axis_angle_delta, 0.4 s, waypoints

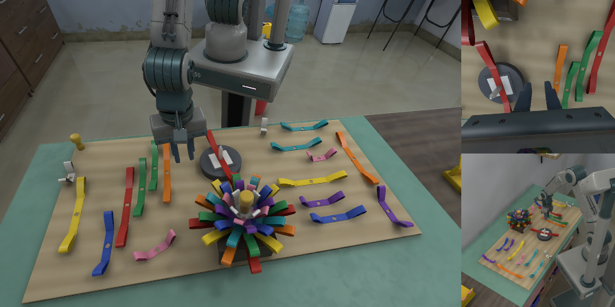R 536 86 106, 0 0 -100, 64 -77 -1, 23. Base. Camera 866 318 545, -64 -22 -74, -36 93 4

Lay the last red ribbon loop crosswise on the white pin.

position: 12.8 -9.9 -4.4; rotation: -0.05 -0.02 -1.00 8.9
base: 0.0 0.0 0.0
